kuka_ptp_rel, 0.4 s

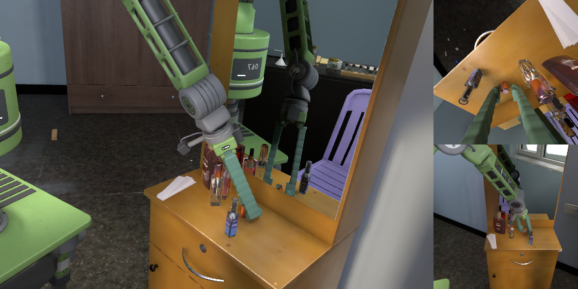R joints -16 70 73 -135 -18 111, 813 291 782, 32 32 -89, -71 71 0, 37. Torso joints 58. Camera 1102 -460 1318, -42 80 -43, 86 51 10

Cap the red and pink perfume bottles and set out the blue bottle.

PTP_REL {A1 -0.07, A2 0.68, A3 -0.59, A4 0.11, A5 0.20, A6 -0.14}
GRIP(0.0)
